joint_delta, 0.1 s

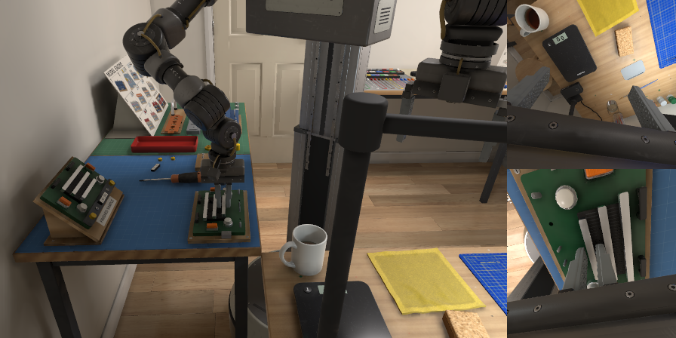R joints 58 9 -109 88 -65 -31 -51, 367 -69 46, 0 0 -100, 63 -78 0, 14. L joints -42 132 17 127 -46 6 152, 398 412 363, 0 0 -100, 0 100 0, 110. Torso joints 926. Camera 998 479 590, -72 -51 -47, -59 81 2

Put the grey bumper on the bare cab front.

R503500502505495500506500
